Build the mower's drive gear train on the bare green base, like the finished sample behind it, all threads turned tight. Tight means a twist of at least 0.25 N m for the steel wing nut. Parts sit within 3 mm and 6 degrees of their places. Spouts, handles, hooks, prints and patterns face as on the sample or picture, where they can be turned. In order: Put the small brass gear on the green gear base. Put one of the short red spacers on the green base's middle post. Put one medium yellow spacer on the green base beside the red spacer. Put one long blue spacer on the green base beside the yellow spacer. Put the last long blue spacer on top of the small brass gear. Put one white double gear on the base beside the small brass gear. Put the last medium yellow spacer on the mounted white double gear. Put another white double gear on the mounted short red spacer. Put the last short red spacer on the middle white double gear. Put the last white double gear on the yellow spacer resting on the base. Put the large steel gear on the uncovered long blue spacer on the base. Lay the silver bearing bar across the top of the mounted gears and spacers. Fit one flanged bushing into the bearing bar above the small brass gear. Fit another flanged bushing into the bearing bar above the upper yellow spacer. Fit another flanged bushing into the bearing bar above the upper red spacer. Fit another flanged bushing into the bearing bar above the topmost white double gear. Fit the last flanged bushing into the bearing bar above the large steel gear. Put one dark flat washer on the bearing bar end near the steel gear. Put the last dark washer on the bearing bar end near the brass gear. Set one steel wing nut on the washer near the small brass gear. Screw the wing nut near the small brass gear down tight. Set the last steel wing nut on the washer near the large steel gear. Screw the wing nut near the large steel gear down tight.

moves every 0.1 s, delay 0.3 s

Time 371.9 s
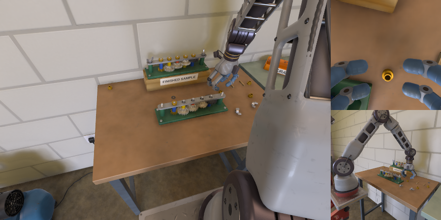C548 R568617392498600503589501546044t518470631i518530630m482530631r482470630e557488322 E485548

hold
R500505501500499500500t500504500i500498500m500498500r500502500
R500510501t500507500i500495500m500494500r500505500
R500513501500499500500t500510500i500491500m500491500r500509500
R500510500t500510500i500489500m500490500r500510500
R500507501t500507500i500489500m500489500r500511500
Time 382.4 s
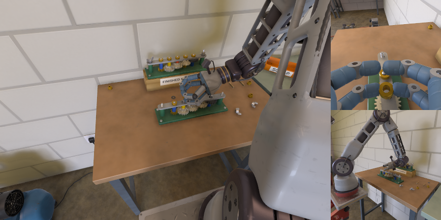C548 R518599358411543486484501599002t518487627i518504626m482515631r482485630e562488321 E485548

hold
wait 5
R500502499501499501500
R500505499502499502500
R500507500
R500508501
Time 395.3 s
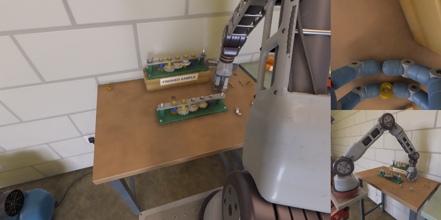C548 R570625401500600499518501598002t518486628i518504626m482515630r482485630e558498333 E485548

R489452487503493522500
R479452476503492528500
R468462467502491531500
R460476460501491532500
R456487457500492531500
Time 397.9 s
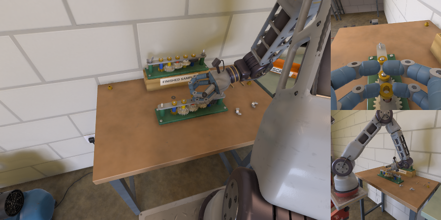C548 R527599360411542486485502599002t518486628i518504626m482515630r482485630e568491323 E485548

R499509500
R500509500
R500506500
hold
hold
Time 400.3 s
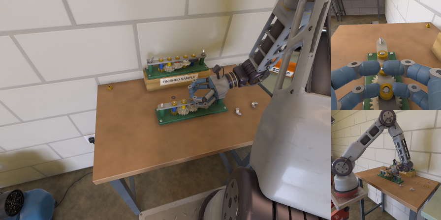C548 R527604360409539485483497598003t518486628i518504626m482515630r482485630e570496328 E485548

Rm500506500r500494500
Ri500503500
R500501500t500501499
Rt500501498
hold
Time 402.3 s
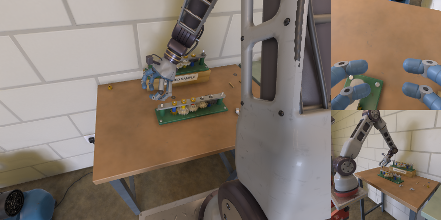C548 R487602361453583471447499585044t518470631i518530631m482530630r482470630e533483314 E485548

R448514526512482488500
R448518532512481490500
R449520536512480492500
R450522539511480493500
R451521540511480494500
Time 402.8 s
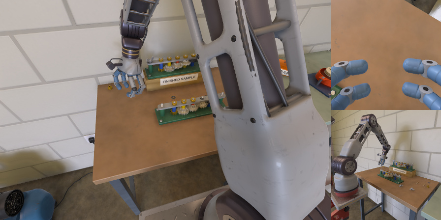C548 R462607371483596479425501566044t518470631i518530631m482530630r482470630e512491317 E485547

R460520534510484496500
R473517524508488498500
R486511513505493499500
R494506505
R499501501
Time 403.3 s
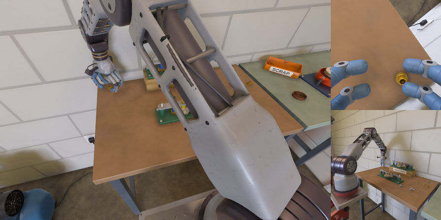C548 R438618390500600495407502537044t518470631i518530631m482530630r482470630e491513327 E485548

hold
hold
hold
R501500500
hold
R501500501
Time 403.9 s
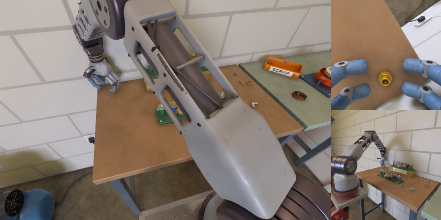C548 R434621394501600500405501531044t518470631i518530631m482530630r482470630e488517328 E485548

hold
hold
hold
R500505498t500503500i500498500m500498500r500502500
R500510496500500501500t500506500i500494500m500495500r500505500
R499513497t500509500i500491500m500491500r500509500
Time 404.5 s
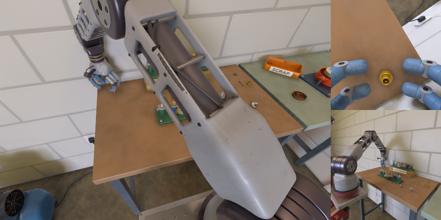C548 R434621394501600500405501531044t518470631i518530631m482530630r482470630e488517328 E485548

R499511498t500510500i500489500m500489500r500510500
R500507499t500508500i500489500m500489500r500511500
R500503500t500506500i500488500m500489500r500511500
Rt500505500i500495500m500495500r500505500
Rt500506500i500495500m500501500r500499500
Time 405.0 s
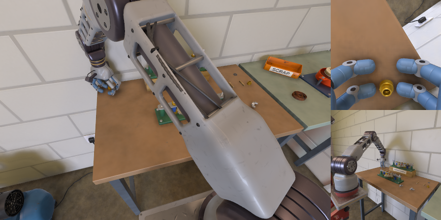C548 R434626393500600499405500531023t518481631i518520631m482520631r482480630e488518328 E485548

Rt500496499i500498498m500496498r500504498
Rt500497498i500494496m500491496r500509496
Rt500499497i500492494m500488494r500512494
Ri500494496
hold
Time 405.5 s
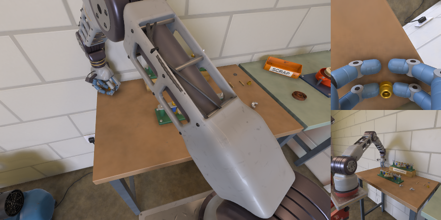C548 R434626393500600500405500531010t518485630i518511630m482516631r482484631e487518329 E485548

Ri500499500
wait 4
R500499500
R500497500499501500500
R502488497498504500500
R505481494497509501500
R513478484493521504500
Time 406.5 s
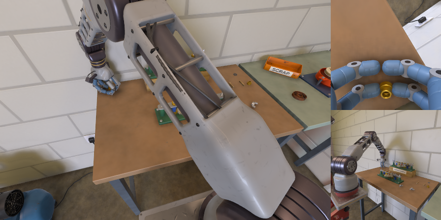C548 R434626393500600500405500531002t518486628i518504626m482515630r482485630e487518329 E485548

R521484476487533508500
R526488471484538513500
R527494471482536516500
R527496472482530520500
R526497475482523524500
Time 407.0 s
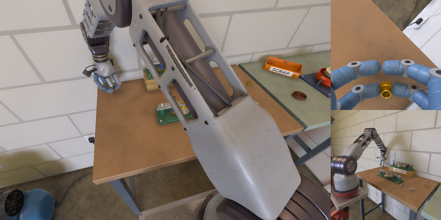C548 R439618386493599490417500556002t518486628i518504626m482515630r482485630e494510327 E485548

R524496478484516527500
R523497480485511528500
R522499481486509529500
R522501483487508529500
R520505485489508529500
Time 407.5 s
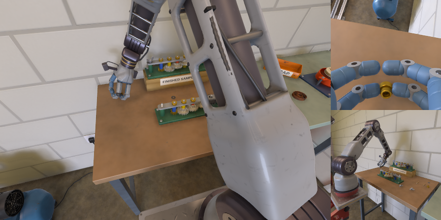C548 R451615372450582474454501589002t518486628i518504626m482515630r482485630e512498326 E485548

R517508487491508527500
R511511492494507520500
R506511496496505512500
R502508499498503505500
hold
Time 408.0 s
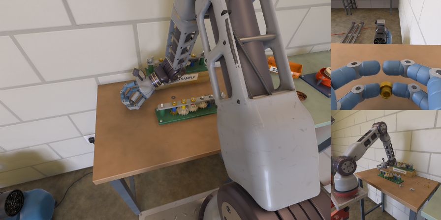C548 R460614364414541471469501595002t518486628i518504626m482515630r482485630e525505338 E485548

hold
hold
Rt500498501i500503501m500492496r500508496
R500502499t500492502i500513504m500502499r500498499
Rt500486504i500523505m500512500r500488500
R500502500t500487502i500522503m500514500r500486500
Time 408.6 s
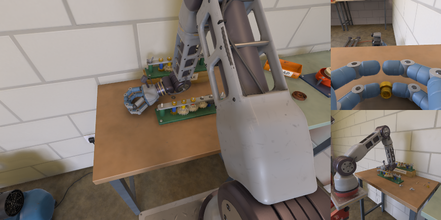C548 R462617363408531475474501596002t518486628i518504626m482515630r482485630e527511343 E485548

Rm500512501r500488501
R501500501i500507500
R501500500502500495500m500502500r500498500
R499500500504500488500
R497500498506499478500
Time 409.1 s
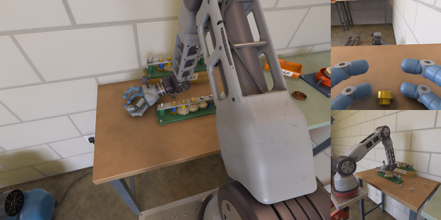C548 R462618363408531475474501596042t518470631i518528630m482529631r482471631e527511343 E485548

R496501498507500470500
R496501498509500465500
R497503499510500464500
R497503500510500465500
R497503500509500467500
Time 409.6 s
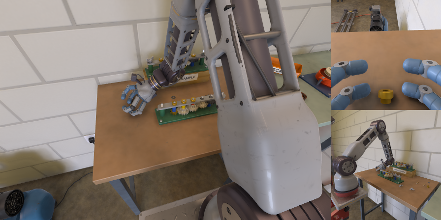C548 R461619362424562478473501596044t518470631i518530630m482530631r482470630e524500333 E485548

R498502500509500469500
R499503500508500470500
R499503500508500473500
R500503500506500478500
R501502500505501485500
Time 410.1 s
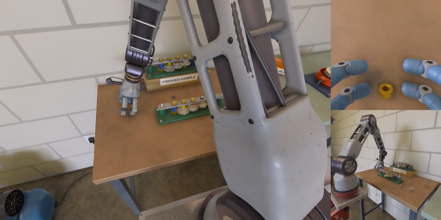C548 R462622362472596491473501596044t518470631i518530630m482530631r482470630e512490316 E485548

R501501501502501492500
hold
hold
hold
R501503499500502499500t500505500i500498500m500497500r500503500
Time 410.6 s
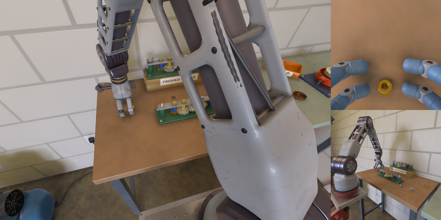C548 R462623363500600500473500596044t518470631i518530630m482530631r482470630e503491312 E485548

R502505499500503499500t500508500i500494500m500494500r500506500
R502505499500503500500t500510500i500491500m500491500r500509500
R501504500t500510500i500489500m500489500r500511500
Ri500489500m500489500r500511500
R500502500t500505500i500489500m500489500r500511500
R500500500t500505500i500495500m500495500r500505500
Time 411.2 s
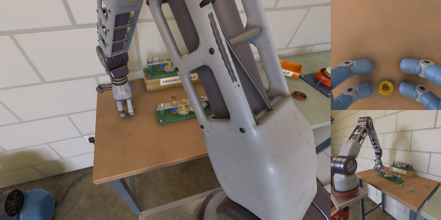C548 R463624363501600499477501597031t518478631i518525630m482524631r482475630e503492312 E485548

Rt500506500i500495500m500501499r500499499
Rt500496499i500499499m500496498r500504498
Rt500496498i500496497m500492496r500508496
Rt500499497i500493495m500488494r500512494
Ri500493496m500488494r500512494
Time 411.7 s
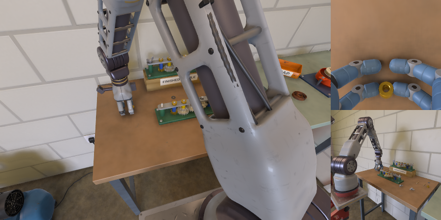C548 R463625363500600499477501597008t518488631i518512630m482516632r482484632e502492313 E485548

Ri500496498
hold
hold
hold
hold
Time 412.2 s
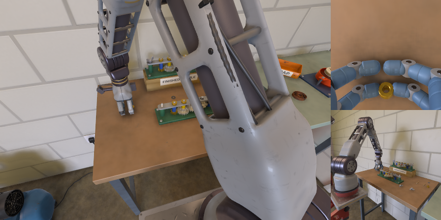C548 R463625363500600499477501597002t518487628i518505626m482515631r482485630e502492313 E485548

R500499500
R500496500
R500486500499500503500
R501474500498500507500
R507457500497500514500
R514448500496500519500
R529459500495499521500
R543480499495499520500
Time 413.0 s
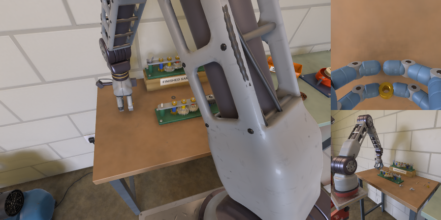C548 R463618363494600498477501597002t518487628i518505626m482515631r482485630e506489311 E485547

R552493500495499519500
R553496499496499518500
R554497500496499518500
R554496500495499519500
R555497500495499519500
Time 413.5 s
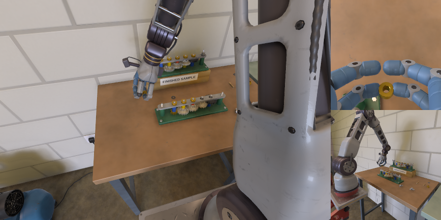C548 R478603362462592490476500597002t518487628i518505626m482515631r482485630e527479305 E485548

R556497500495499519500
R557497499495499519500
R558498500495499519500
R558498500495499519500
R556500501495499518500
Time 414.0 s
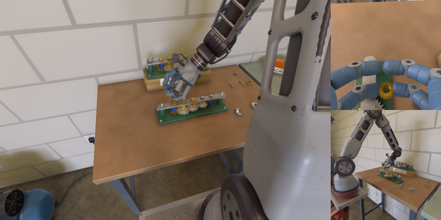C548 R509600362431570482475500597002t518487628i518505626m482515631r482485630e547481312 E485548

R545502500496499515500
R530503500497499510500
R514502500498499505500
hold
R500500500
